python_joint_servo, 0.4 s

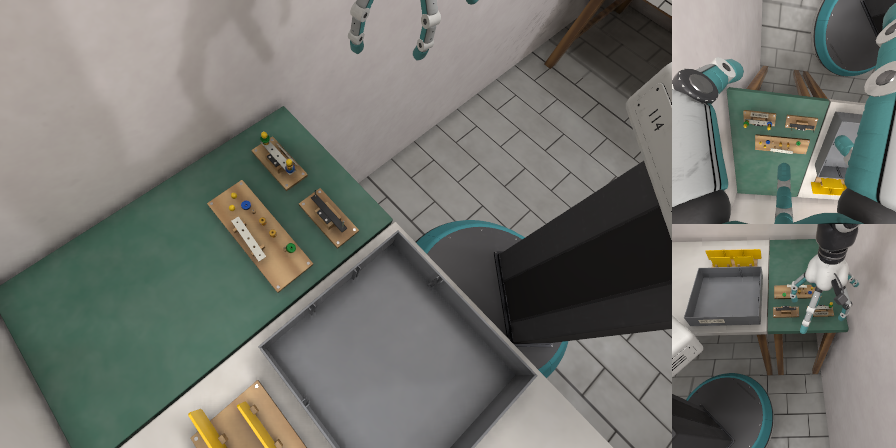R joints 31 19 113 0 48 -115, 469 -246 1080, -1 0 -100, 10 99 0, 130, tips 0 -74 147, 113 -36 129, 43 59 147, -43 59 147, -113 -36 129. Torso joints 790. Camera 560 228 1458, -3 -37 -93, -100 -1 4
arm.servo_j([0.540, 0.338, 1.977, -0.005, 0.832, -2.006])
arm.gripper.move(0.130)
arm.move_thumb(0.000, -0.074, 0.147)
arm.move_index(0.113, -0.036, 0.129)
arm.move_middle(0.043, 0.059, 0.147)
arm.move_ring(-0.043, 0.059, 0.147)
arm.move_little(-0.113, -0.036, 0.129)
torso.move(0.790)

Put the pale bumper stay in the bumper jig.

arm.servo_j([0.389, 0.463, 1.909, -0.004, 0.771, -1.659])
arm.gripper.move(0.101)
arm.move_thumb(0.000, -0.063, 0.147)
arm.move_index(0.113, -0.037, 0.130)
arm.move_middle(0.032, 0.044, 0.147)
arm.move_ring(-0.032, 0.044, 0.147)
arm.move_little(-0.113, -0.037, 0.130)
